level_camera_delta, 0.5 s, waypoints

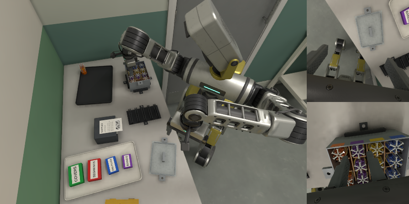R -127 818 806, 0 100 0, -33 0 94, 34. L 120 634 285, 0 100 0, -87 0 50, 110. Base. Camera 934, 1 81 58, 100 -1 0

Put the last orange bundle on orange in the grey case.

R500489500500500500500 B500500500
